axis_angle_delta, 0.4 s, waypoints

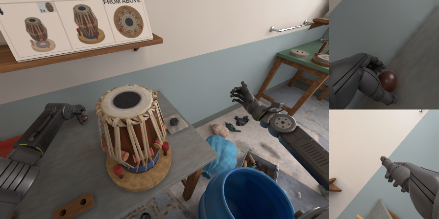R 519 -397 941, 62 78 0, 78 -62 0, 0, tips 54 80 67, 19 68 88, 4 70 93, -11 66 89, -27 57 76. L 747 280 745, 14 0 -99, -99 -1 -14, 64, tips 12 -1 105, 18 -78 105, 3 -77 105, -10 -79 102, -23 -80 90. Base. Head -14 43. Camera 134 -21 1290, 71 -18 -68, -24 -97 0

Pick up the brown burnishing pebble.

right position: 0.0 0.0 0.0; rotation: -0.93 -0.28 0.21 0.1; thumb: -0.1 0.0 0.0; index: 0.0 -0.1 0.0; middle: 0.0 0.0 0.0; ring: 0.0 0.0 0.1; little: 0.0 0.0 0.0
left position: 0.0 0.0 0.0; rotation: 0.68 -0.73 0.00 0.1; gripper: 5.8; thumb: 0.0 -0.3 0.0; index: 0.0 0.5 0.0; middle: 0.0 0.4 0.0; ring: 0.0 0.3 0.0; little: 0.0 1.0 0.2
